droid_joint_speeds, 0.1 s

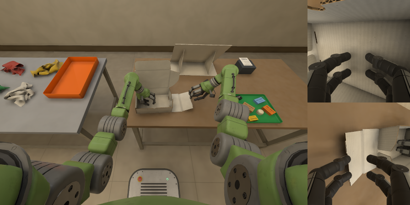R joints 23 39 29 21 80 -130 -64, 613 -278 83, -2 58 -81, -3 81 58, 29, tips 18 -22 147, 18 23 147, -18 23 147, -18 -23 147. L joints -7 19 39 34 59 -108 -46, 608 24 24, 1 -42 -91, -3 91 -42, 26, tips 18 19 145, 18 -23 146, -18 -23 147, -18 22 145. Torso joints 702. Base. Head 0 55. Camera 107 -1 737, 57 0 -82, 0 -100 0

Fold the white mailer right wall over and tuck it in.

[0.01, 0.18, -0.21, -0.05, -0.07, 0.09, -0.11, 0.77, 0.000, 0.000, 0.000, 0.000, 0.000, 0.000, 0.000, 0.000, 0.000, 0.000, 0.000, 0.000, 0.00, 0.09, -0.08, -0.06, -0.03, 0.06, -0.05, 0.77, 0.001, 0.012, 0.003, 0.000, 0.000, 0.000, 0.000, 0.000, 0.000, 0.000, -0.009, 0.000, -0.001, 0.000, 0.000, 0.00, 0.00, 0.00]
